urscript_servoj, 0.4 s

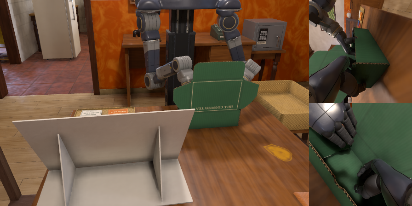R joints -20 17 -1 101 0 -81 1, 483 -35 778, 0 1 -100, 93 36 0, 24, tips 15 28 124, 22 66 125, 4 66 125, -13 67 122, -28 69 109. L joints 78 23 -88 107 60 -52 -89, 494 108 809, 71 -9 -70, -6 98 -19, 23, tips 14 -28 123, 20 -66 124, 4 -67 124, -12 -65 122, -28 -67 110. Torso joints 499. Base. Camera 1436 -325 1304, -90 10 -43, 11 99 0
servoj([-0.3560, 0.2977, -0.0189, 1.7565, 0.0052, -1.4072, 0.0111]) # right
rq_move(192) # right
set_thumb([0.015, 0.028, 0.124]) # right
set_index([0.022, 0.066, 0.125]) # right
set_middle([0.004, 0.066, 0.125]) # right
set_ring([-0.013, 0.067, 0.122]) # right
set_little([-0.028, 0.069, 0.109]) # right
servoj([1.3683, 0.4009, -1.5370, 1.8623, 1.0414, -0.9156, -1.5540]) # left
rq_move(193) # left
set_thumb([0.014, -0.028, 0.123]) # left
set_index([0.020, -0.066, 0.124]) # left
set_middle([0.004, -0.067, 0.124]) # left
set_ring([-0.012, -0.065, 0.122]) # left
set_little([-0.028, -0.067, 0.110]) # left
set_torso([0.499])
set_base([0.000, 0.000, 0.0000])

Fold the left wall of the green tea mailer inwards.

servoj([-0.3571, 0.2807, -0.0203, 1.7399, 0.0024, -1.3764, 0.0117]) # right
rq_move(200) # right
set_thumb([0.018, 0.031, 0.124]) # right
set_index([0.021, 0.067, 0.124]) # right
set_little([-0.027, 0.069, 0.109]) # right
servoj([1.3691, 0.4018, -1.5519, 1.8418, 1.0106, -0.8967, -1.5843]) # left
rq_move(205) # left
set_thumb([0.017, -0.031, 0.123]) # left
set_index([0.020, -0.065, 0.124]) # left
set_middle([0.004, -0.067, 0.125]) # left
set_little([-0.028, -0.066, 0.110]) # left
set_torso([0.498])
